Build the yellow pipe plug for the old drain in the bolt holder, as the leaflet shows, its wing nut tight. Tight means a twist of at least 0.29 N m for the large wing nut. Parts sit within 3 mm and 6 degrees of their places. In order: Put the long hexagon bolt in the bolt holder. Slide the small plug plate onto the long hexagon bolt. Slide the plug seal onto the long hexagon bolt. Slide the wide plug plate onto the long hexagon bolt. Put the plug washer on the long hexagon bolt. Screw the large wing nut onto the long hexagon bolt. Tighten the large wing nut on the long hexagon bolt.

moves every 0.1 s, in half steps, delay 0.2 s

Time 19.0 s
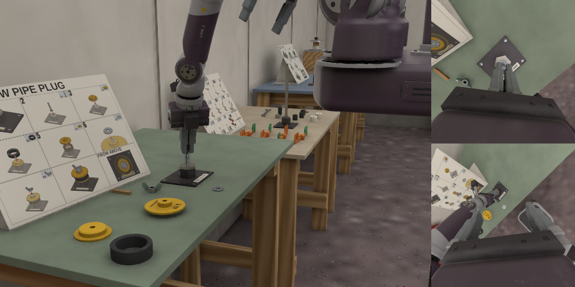C515 R527504552459590514582529549094e604412525 L478579546491595531597501526008e508466501

L503484498
L503492498
hold
hold
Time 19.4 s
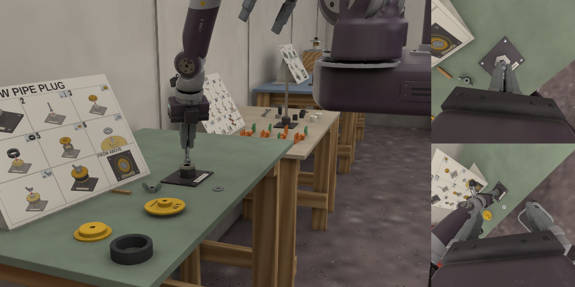C515 R527504552459590514582529549094e604412525 L478576546491595530597501526008e508463500

hold
hold
hold
L500500497503498500500
L499502498504494499500
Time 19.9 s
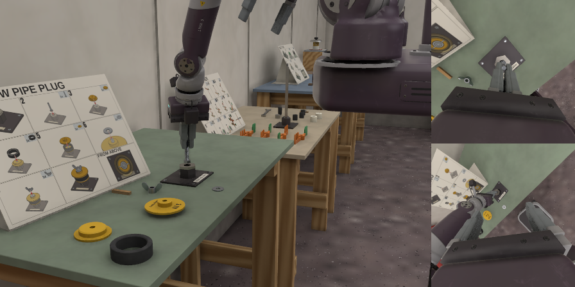C515 R527504552459590514582529549094e604412525 L478576546491595530597501526008e508463500

L499508498
L502514499
L503512498
L502506499
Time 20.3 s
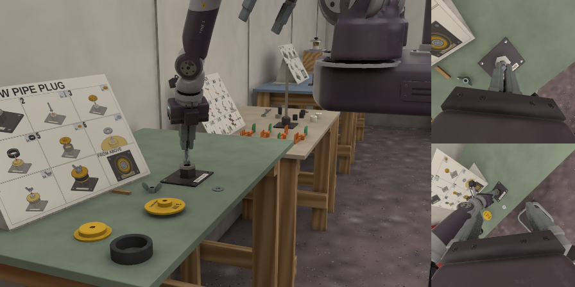C515 R527504552459590514582529549094e604412525 L478577546490594532596500528008e508464500

hold
hold
hold
L500498497500500500524
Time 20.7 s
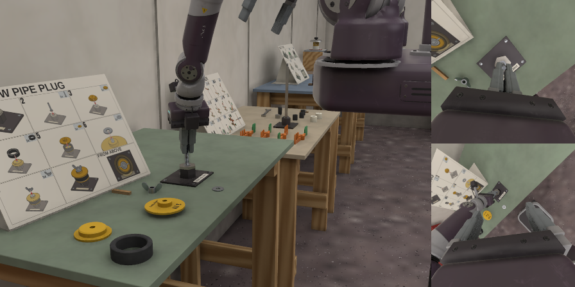C515 R527504552459590514582529549094e604412525 L478579546490594532596500528008e508466500

hold
hold
hold
L502492499
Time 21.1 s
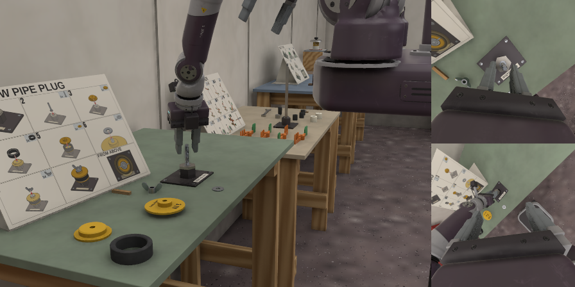C515 R527504552459590514582529549094e604412525 L478579546491594531596500528032e507466500

L502480499
L498460491
L493440480
L480442457500496500500
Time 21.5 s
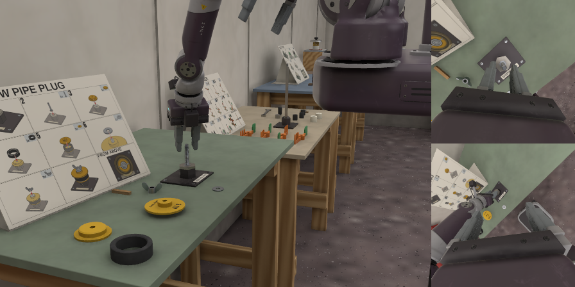C515 R527504552459590514582529549094e604412525 L478575546490594531596500528032e508463499

L466462428500494500500
L454484407502492499500
L451494399503492500500
L451502399501492502531
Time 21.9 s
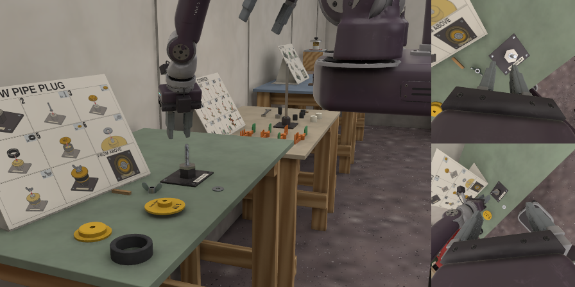C515 R527504552459590514582529549094e604412525 L472567536489594532595500531032e506455493

Re502500499 L454508399500490500500e462498443
L454514399500490500500
L452518401501492502500
L452520403501492502500
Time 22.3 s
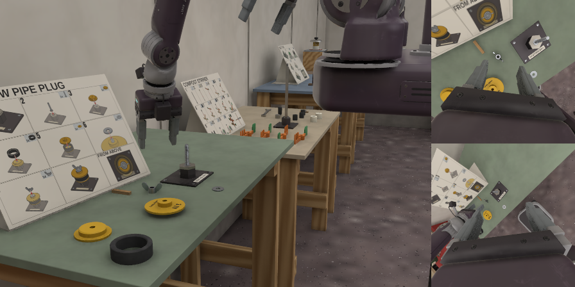C515 R527504552459590514582529549094e604412525 L462568514488594532593500537063e499453480

L452522403500490500500
L452522403498490501500
L452522403500492503500
L453524405501492502500
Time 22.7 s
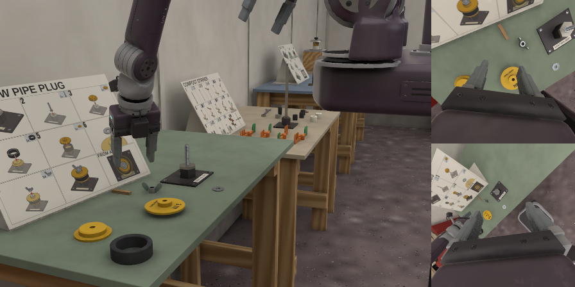C515 R527504552459590514582529549094e604412525 L451573494486594532590499543063e491457467

L453526405501492502500
L456530413501492502500
L462536423501492502500
L473536445498494501500
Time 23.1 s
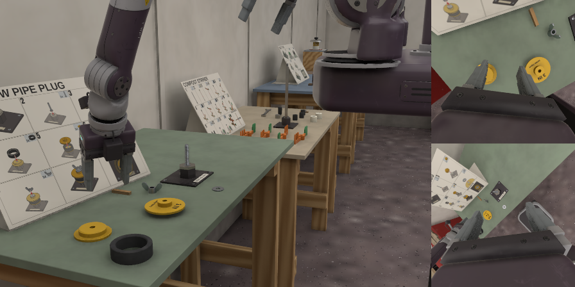C515 R526504552459590514582529549094e604412525 L441578474483593532588499548063e484463453

L487532472498496501500
L496520491
L502508499
hold
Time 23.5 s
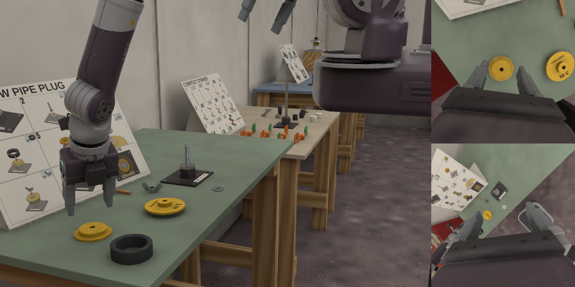C515 R526504552459590514582529549094e604412525 L436586464482593532586499551063e481472445

hold
hold
hold
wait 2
L502496503
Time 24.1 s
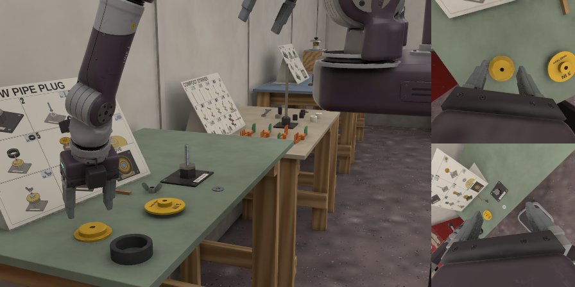C515 R526504552459590514582529549094e604412525 L436587464482593531586500551063e480473445

hold
hold
hold
L503512500
L504526499
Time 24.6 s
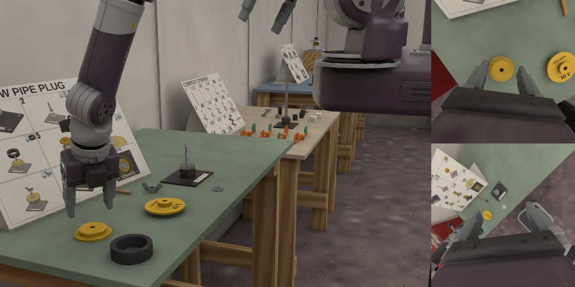C515 R527504552459590514582529549094e604412525 L436586464482593531586500551063e481473445

L507538500
L504540499
L504530499
L502512499
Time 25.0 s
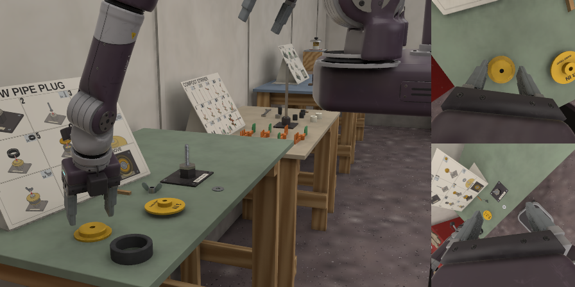C515 R526504552459590514582529549094e604412525 L436593464482593531586499551063e480479445

hold
hold
L501498502
L501498502500500500460
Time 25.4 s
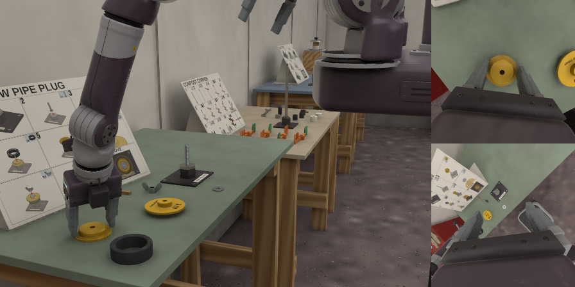C515 R526504552459590514582529549094e605412525 L436596464482593531586500551063e479481445

L503498500500500500460
L503498500500500500460
L502498499500500500490
L502496499500500500490
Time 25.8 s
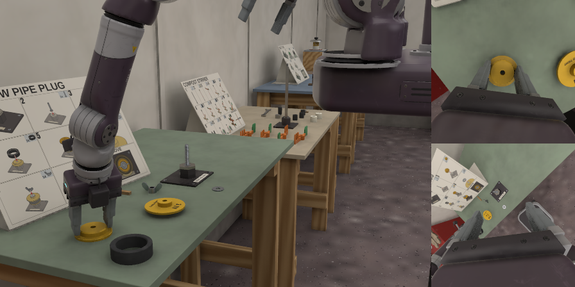C515 R526504552459590514582529549094e604412525 L436596464482593531586500551052e479481445

L503490500498500501490
L503480500
L501464502
L503454500
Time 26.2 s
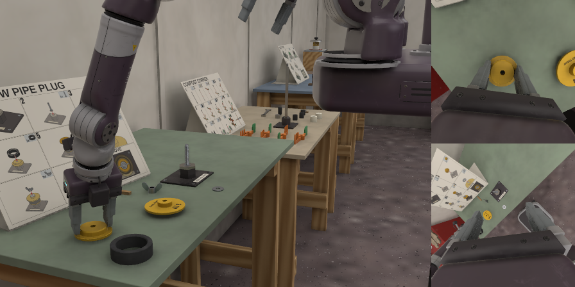C515 R526504552459590514582529549094e604412525 L436594464481593531586500551052e480479445

L503458500
L503472500
L503486500
hold
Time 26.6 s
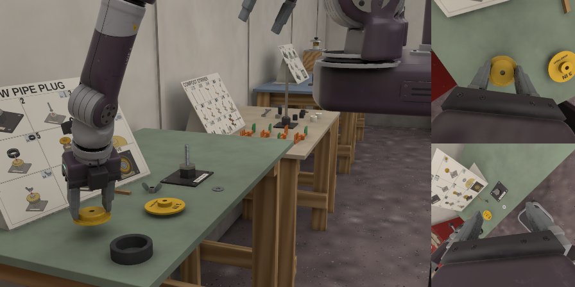C515 R527504552459590514582529549094e604412525 L437587464481593531586500551052e481473445

hold
hold
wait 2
L506492511
L514486525500502500500
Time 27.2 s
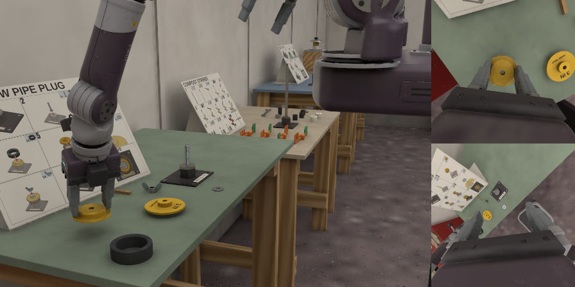C515 R526504552459590514582529549094e604412525 L436586464482593531586500551052e481472445

L525476546500504500500
L532466566501506502500
L542462581502508499500
L545458589502508499500
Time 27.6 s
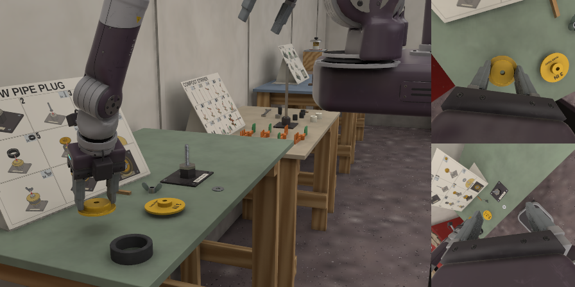C515 R526504552459590515582529549094e604412525 L439583469482593531587500550052e482469449

L547458592500508500500
L548460594500508500500
L548464594502508499500
L548466594502508499500
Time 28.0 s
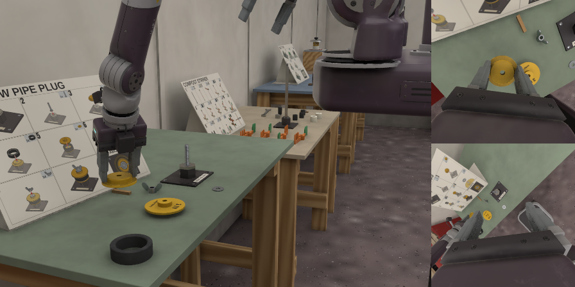C515 R527504552459590514582529549094e604412525 L447575487483593532589501545052e488460461

L548468594502510499500
L547470595500510500500
L550476595499508498500
L549480598502508499500
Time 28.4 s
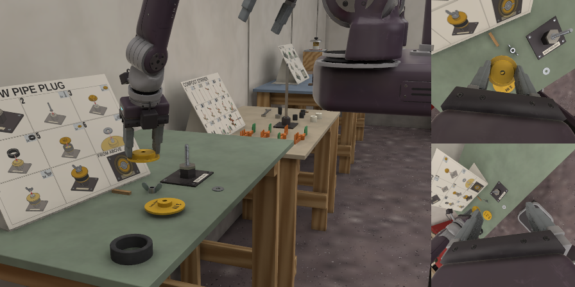C515 R527504552459590514582529549094e604412525 L458568510486593533592500539052e497453477

L548488597502508499500
L548494597500508500500
L547502595500508500500
L543508590502508499500
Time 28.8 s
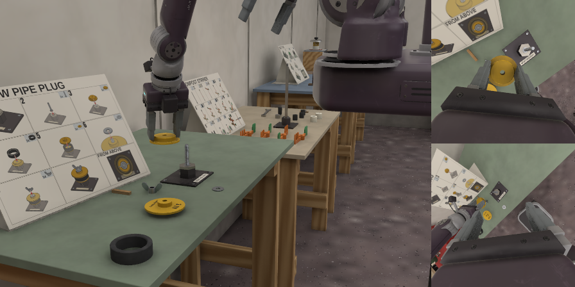C515 R527504552459590514582529549094e604412525 L467565529488593534594500534052e503452486

L532516566503506500500
L520522543
L509524518
L501522504
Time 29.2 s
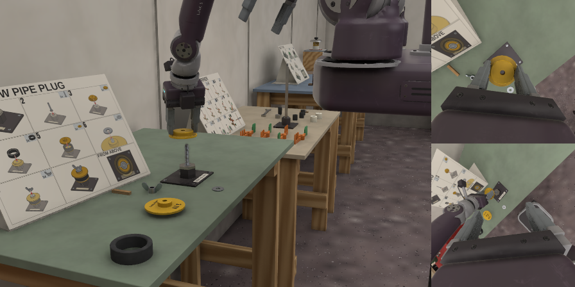C515 R527504552459590514582529549094e604412525 L476567547489593534596500530052e509456497

L500522497
L500518497
hold
hold
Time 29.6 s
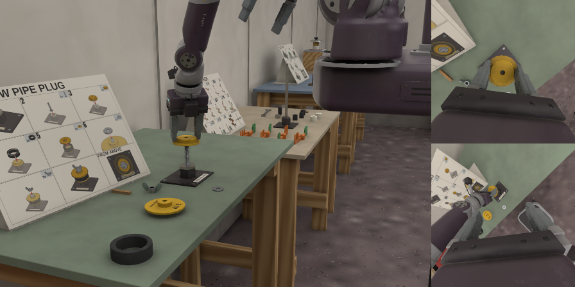C515 R527504552459590514582529549094e604412525 L477573550489593535596500529052e509462500

hold
hold
hold
L501500494
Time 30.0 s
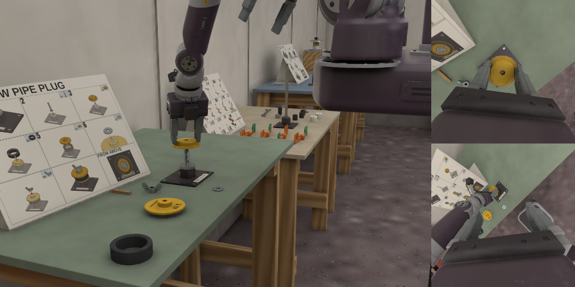C515 R527504552459590514582529549094e604412525 L477574550489593535596500529052e509462500

hold
L500498497
hold
hold
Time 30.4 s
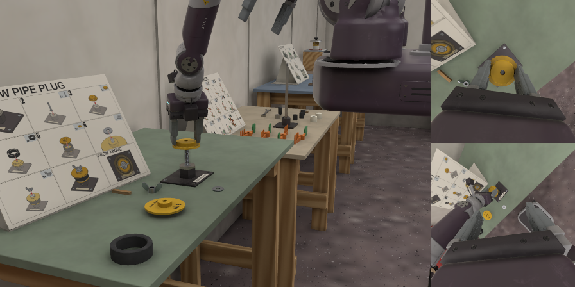C515 R527504552459590514582529549094e604412525 L477574549489593535596500529052e508463500

L502508499
L502520499
L502536496
L500546497
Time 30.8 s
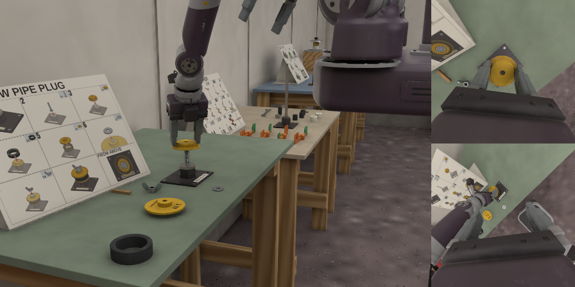C515 R527504552459590514582529549094e604412525 L477575549489593535596500529052e508463500

L500544500
L502534499
L502518499
L500508497500500500514
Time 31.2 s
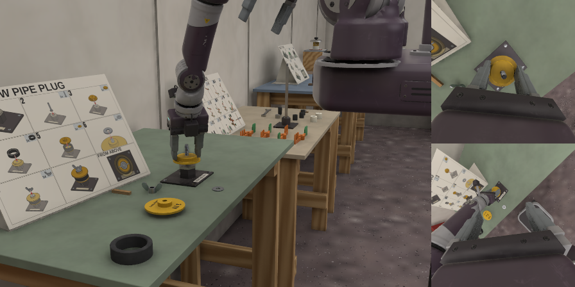C515 R527504552459590514582529549094e604412525 L477585549490593535596500529052e507471501

hold
hold
hold
L502498499
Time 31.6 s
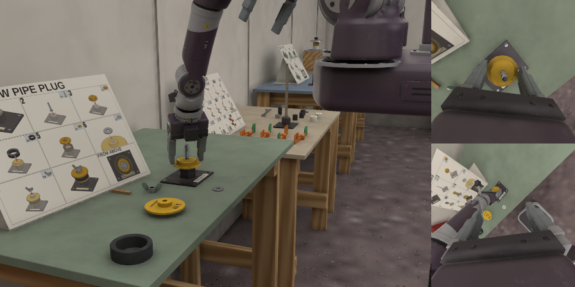C515 R527504552459590514582529549094e604412525 L477587549490593535596500529066e507474502

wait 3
L502486499
L500470497
L501444494
L500426487
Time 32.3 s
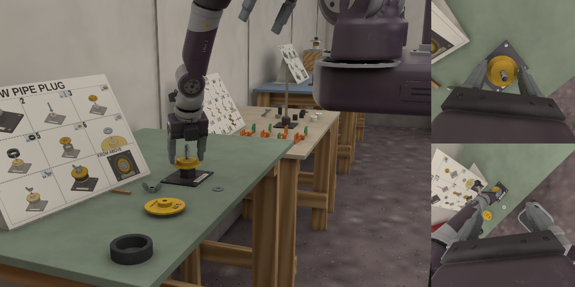C515 R527504552459590514582529549094e604412525 L477586549490593535596500529066e507473502

L497426462500496500500
L491438432500492500500
L487460407499490498500
L485480394499490498500
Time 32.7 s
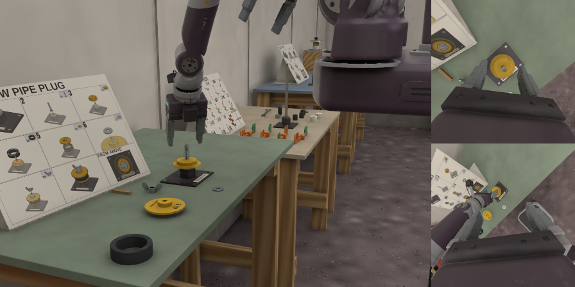C515 R527504552459590514582529549094e604412525 L476572546489593535595500530066e508461498

L485494388497488500500
L485500388497488500528
L485506388499488498500
L485510391500488500500
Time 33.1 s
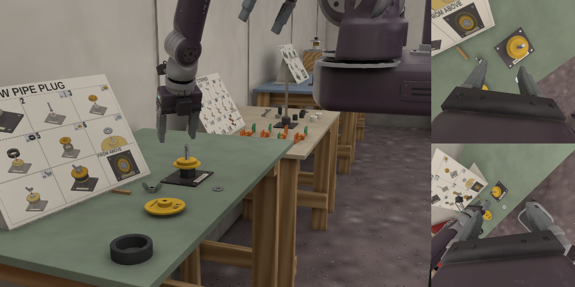C515 R527504552459590514582529549094e604412525 L473567526486593534593500538066e506453485

L485514391498488501500
L485516391497488500500
L486518392497486500500e484506439
L483518392497486500500
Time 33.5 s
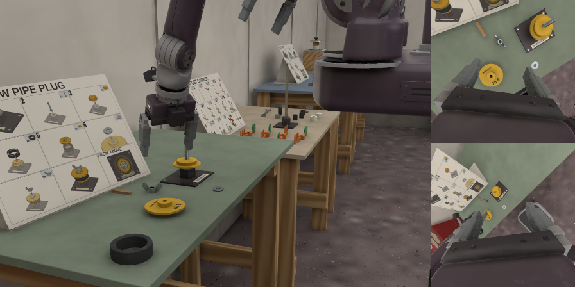C515 R527504552459590514582529549094e604412525 L469569503484593532589500545094e505453470

L483520392497488500500
L485520394497488500500
L485520394498488501500
L483520395498488501500
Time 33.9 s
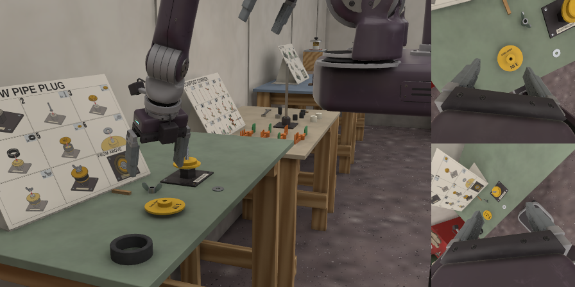C515 R527504552459590514582529549094e604412525 L466573480482594530585500553094e502455456

L485522394499488498500
L484524396499488498500
L486532408497488500500
L486536422498490501500
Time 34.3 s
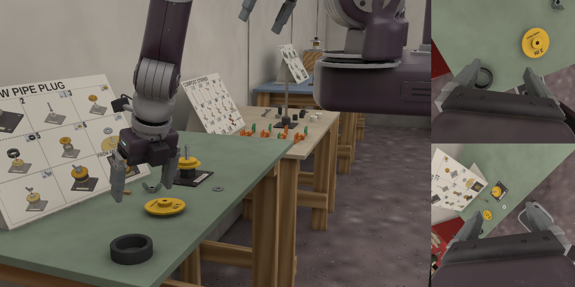C515 R527504552459590514582529549094e604412525 L462577458479594528580499560094e498459442

L493534450498494501500
L499526478
L501514494
L502504499498498501500
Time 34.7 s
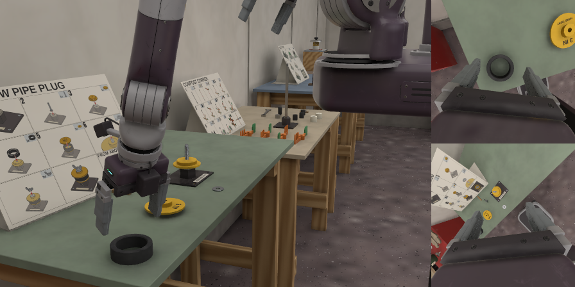C515 R526504552459590514582529549094e604412525 L459584442478594527576499565094e495465431

hold
hold
hold
hold
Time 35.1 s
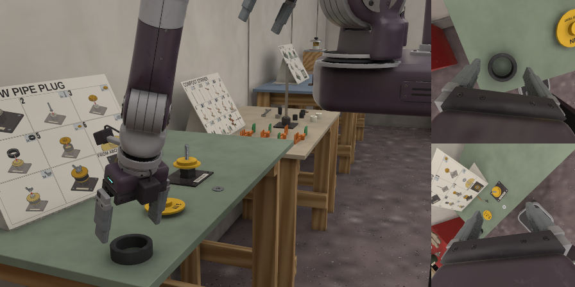C515 R527504552459590514582529549094e604412525 L459586441477594526575500566094e495467431

hold
L501498502
L502498503
hold
L501498502
hold
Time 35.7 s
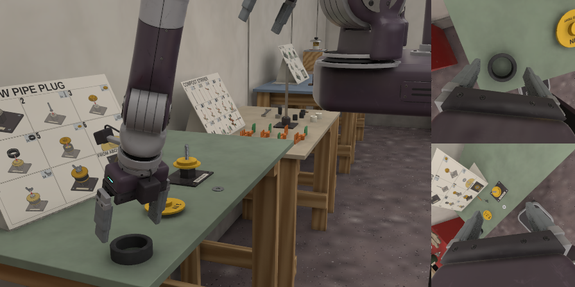C515 R527504552459590514582529549094e604412525 L459586441477594526575500566094e496467431

hold
L503506500
L503516500
L503528500
L503538500
L503532500
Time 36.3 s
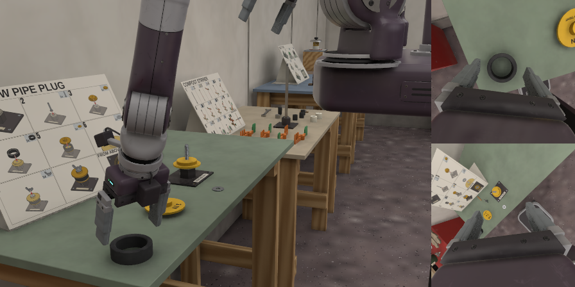C515 R527504552459590514582529549094e604412525 L459588441478594526575500566094e495469431

L503522500500500500475
L501512502
L501506502
hold
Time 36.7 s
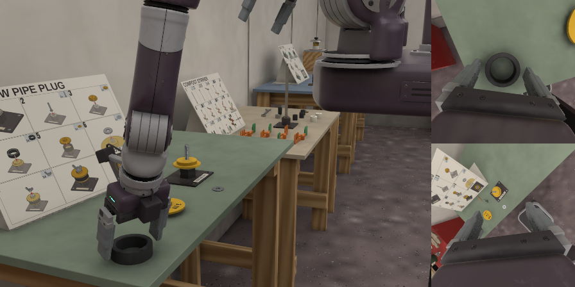C515 R526504552459590514582529549094e604412525 L459595441478594526575500566073e494476431

L501504502
hold
L501502502
L501494502
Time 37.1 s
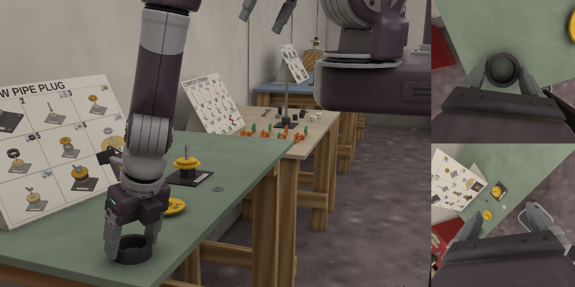C515 R527504552459590514582529549094e604412525 L460595441477594526575500566070e494476431

L501482502
L500464500
L503454500
L503458500
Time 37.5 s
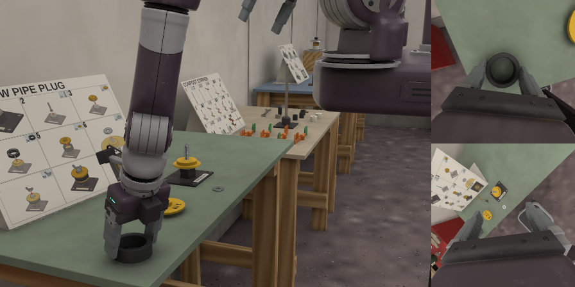C515 R526504552459590514582529549094e604412525 L459594441478594526575500566070e495475431

L503472500
L500486500
hold
hold
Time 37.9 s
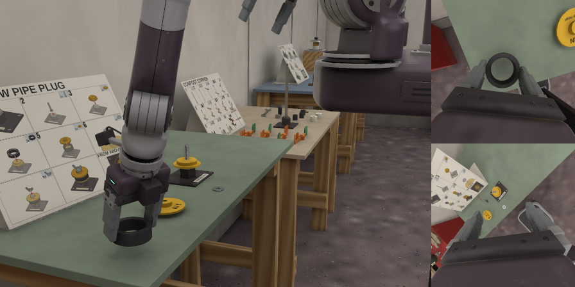C515 R527504552459590514582529549094e604412525 L460586441477594526575500566070e496467431

L504494512500502500500
L508488527
L511480552500506500500
L513472570500508500500
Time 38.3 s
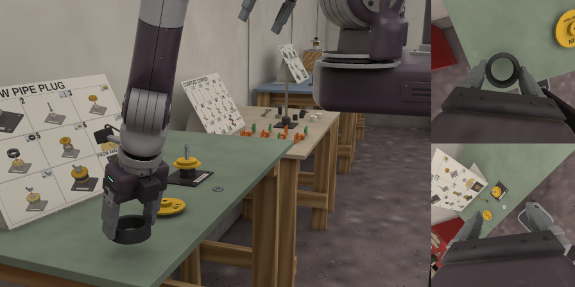C515 R526504552459590514582529549094e604412525 L459586442478594526575500566070e496467432

L516466588500510500500
L519466598500512500500
L520466603500514500500
L520466603502514499500
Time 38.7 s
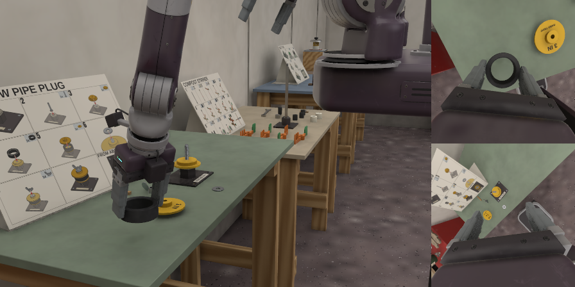C515 R527504552459590515582529549094e604412525 L462581456479594527579500562070e498462441

L520468603502512499500
L519470604502512499500
L520470606502512499500
L520472606500514500500
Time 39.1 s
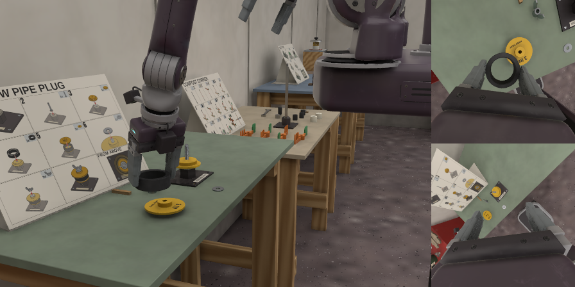C515 R527504552459590515582529549094e604412525 L466574478482594528584500554070e501456456

L520476606500514500500
L518478607503512500500
L518482607503512500500
L520486606502512499500
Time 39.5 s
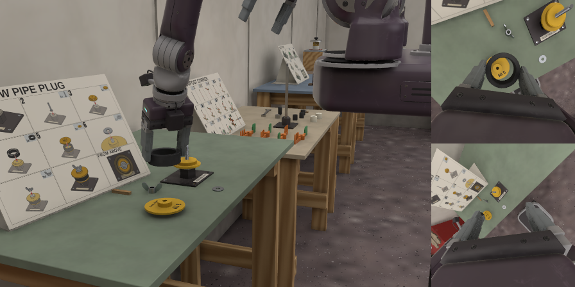C515 R527504552459590515582529549094e604412525 L470568503485594529589501545070e504451474

L518490607502512499500
L518496607502514499500
L518502607500514500500
L516510604500512500500
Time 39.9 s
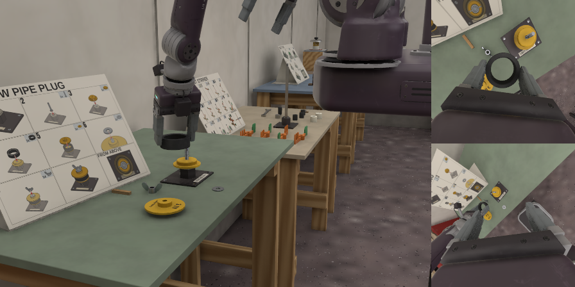C515 R527504552459590515582529549094e604412525 L473566523487594531592500539070e505450485

L512532586503508500500
L511554564503506500500
L504564535
L498558511501502502500
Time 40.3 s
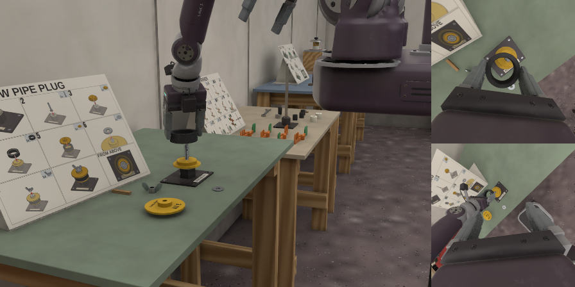C515 R527504552459590514582529549094e604412525 L477570544490594532595500531070e508457497

L498546501
L499532498
L499518498
L499508498
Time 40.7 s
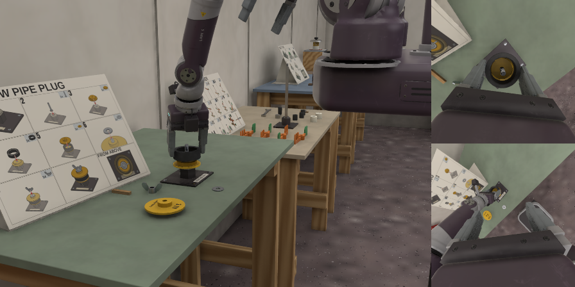C515 R527504552459590514582529549094e604412525 L478582549490594532596500529071e507469502

L500502497503500500506
hold
L500500497500500500500
hold
